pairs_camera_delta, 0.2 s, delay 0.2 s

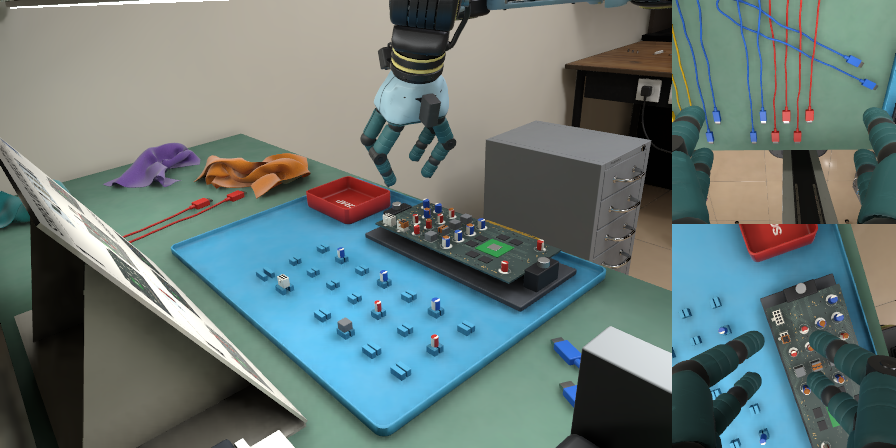R 89 -80 701, -2 71 70, 94 -22 25, 32, tips 19 -22 131, 19 26 132, -19 26 132, -19 -26 132. L 312 -38 275, 10 90 43, -58 -30 75, 112, tips 19 66 131, 19 -66 131, -19 -66 131, -19 66 131. Base. Camera 381, -9 -90 -43

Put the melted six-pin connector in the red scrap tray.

R: position x=-8 y=+42 z=+50 rotation rx=+3.0 ry=-18.0 rz=-6.1 grip=-17 thumb thumb_x=+0 thumb_y=+8 thumb_z=-1 index index_x=+0 index_y=-12 index_z=-2 middle middle_x=+0 middle_y=-12 middle_z=-2 ring ring_x=+0 ring_y=+12 ring_z=-2 | L: position x=+0 y=+0 z=+0 | base forward=+0 left=+0 turn_left=+0.0
